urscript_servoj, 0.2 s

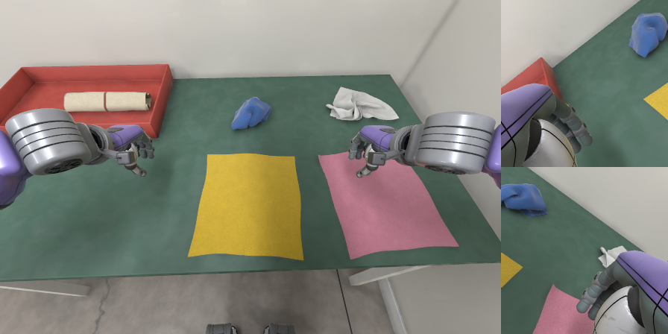R joints 108 74 -111 131 35 -58 76, 428 -248 133, 0 0 -100, 100 0 0, 34, tips 15 23 124, 21 71 125, 4 72 125, -12 71 121. L joints 64 72 -62 130 36 -66 63, 431 245 132, 0 0 -100, -100 1 0, 34, tips 15 -22 124, 21 -71 125, 4 -72 125, -12 -72 122. Torso joints 470. Base. Head 0 56. Camera 138 0 547, 56 0 -83, 0 -100 0
servoj([1.8893, 1.2890, -1.9446, 2.2892, 0.6112, -1.0195, 1.3348]) # right
rq_move(165) # right
set_thumb([0.015, 0.023, 0.124]) # right
set_index([0.021, 0.071, 0.125]) # right
set_middle([0.004, 0.072, 0.125]) # right
set_ring([-0.012, 0.071, 0.121]) # right
servoj([1.1139, 1.2641, -1.0785, 2.2768, 0.6271, -1.1447, 1.1069]) # left
rq_move(165) # left
set_thumb([0.015, -0.022, 0.124]) # left
set_index([0.021, -0.071, 0.125]) # left
set_middle([0.004, -0.072, 0.125]) # left
set_ring([-0.012, -0.072, 0.122]) # left
set_torso([0.470])
set_base([0.000, 0.000, 0.0000])
set_head([0.0002, 0.9770])

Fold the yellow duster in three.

servoj([1.8629, 1.2201, -1.9273, 2.3208, 0.5792, -1.0918, 1.4141]) # right
rq_move(166) # right
set_thumb([0.015, 0.022, 0.125]) # right
set_index([0.021, 0.070, 0.125]) # right
set_ring([-0.013, 0.071, 0.121]) # right
servoj([1.1143, 1.1950, -1.0838, 2.3074, 0.5843, -1.2302, 1.1467]) # left
set_thumb([0.015, -0.023, 0.124]) # left
set_index([0.021, -0.072, 0.125]) # left
set_middle([0.003, -0.072, 0.125]) # left
